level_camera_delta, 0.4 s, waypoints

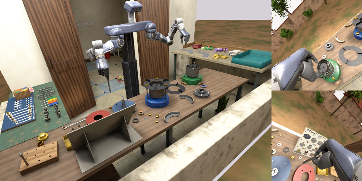R -235 402 981, 0 100 0, 32 0 -95, 0, tips 15 36 124, 16 56 125, 7 45 63, -10 42 56, -22 42 51. L 474 358 1639, 0 100 0, -46 0 89, 16, tips 15 -25 124, 15 -68 126, 6 -44 75, -10 -40 66, -22 -39 60. Base. Camera 782, -4 47 88, 100 9 0

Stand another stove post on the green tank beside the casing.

R500500500500500500501t501510497i502490497m500500500r500500500l500500500 L500500500500500500499t500500500i500500500m500500500r500500500l500500500 B479628500
